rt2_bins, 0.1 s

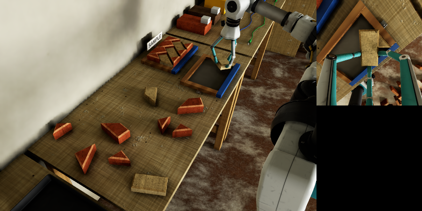R 471 -617 70, 0 0 -100, -93 -36 0, 53, tips 0 -35 198, 31 18 199, -24 14 197. Base. Camera 110 427 774, 43 -59 -69, -81 -59 0

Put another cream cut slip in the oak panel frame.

0 128 129 127 127 127 127 199 128 128 128 128 128 128 128 128 128 128 128 128
